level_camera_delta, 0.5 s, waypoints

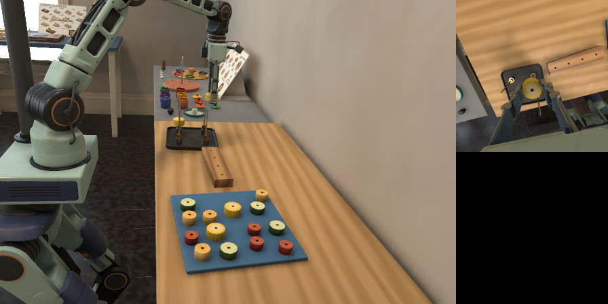R -23 367 1297, 0 100 -1, 17 -1 -98, 43. Base. Camera 578, 4 42 91, 100 -9 0

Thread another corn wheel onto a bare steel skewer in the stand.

R475513596501500500493 B500500500
